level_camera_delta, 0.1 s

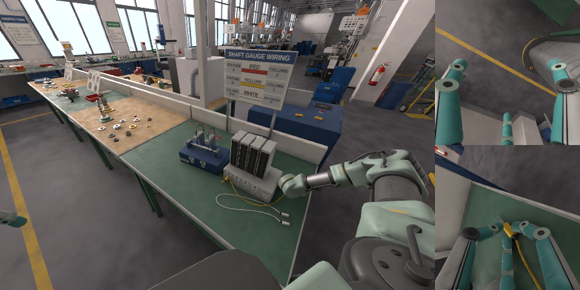R 435 637 490, 58 65 50, -48 76 -43, 18, tips 0 -17 147, 14 8 148, -15 8 147. L -477 298 108, 0 100 0, 91 0 41, 142, tips 0 82 147, 71 -41 147, -71 -41 147. Base. Head -24 37. Camera 656, 0 60 80, 100 0 0

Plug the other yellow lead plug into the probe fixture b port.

R499502499500500500491t500504500i496498499m504498500 L500500500500500500500 B500500500
